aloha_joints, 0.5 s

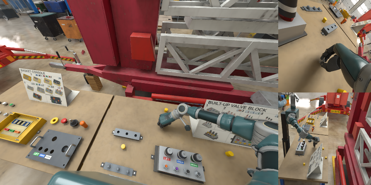R joints 67 46 -108 89 118 -44 -88, 428 -113 35, 1 0 -100, -31 95 0, 4, tips 15 36 124, 24 55 125, 6 55 125, -10 40 65, -22 39 58. Torso joints 865. Base. Camera 131 11 733, 64 13 -76, 19 -98 0
[1.178, 0.805, -1.883, 1.551, 2.058, -0.768, -1.534, 0.04, 0.015, 0.036, 0.124, 0.024, 0.055, 0.125, 0.006, 0.055, 0.125, -0.010, 0.040, 0.065, -0.022, 0.039, 0.058, 0.865, 0.000, 0.000, 0.000]

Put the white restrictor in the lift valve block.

[1.384, 1.020, -1.916, 1.861, 2.020, -0.857, -1.384, 0.00, 0.016, 0.048, 0.120, 0.022, 0.048, 0.123, 0.006, 0.049, 0.122, -0.010, 0.040, 0.059, -0.021, 0.040, 0.054, 0.865, 0.000, 0.000, 0.000]
